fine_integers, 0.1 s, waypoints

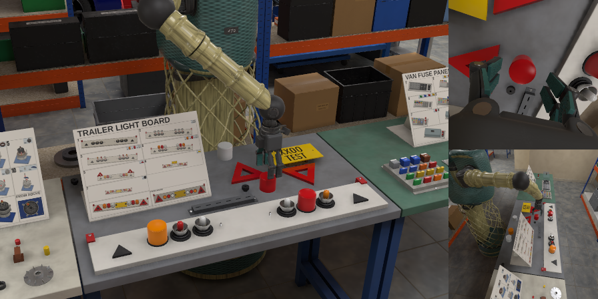R 710 -59 85, 1 0 -100, 100 -2 1, 84. Base. Camera 2150 -791 1058, -81 32 -49, 36 93 1
70970,-5917,8463,22369,21985,103,8437,0,0,0

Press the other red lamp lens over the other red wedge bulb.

70830,-5792,4462,22347,22037,150,8436,7,0,7
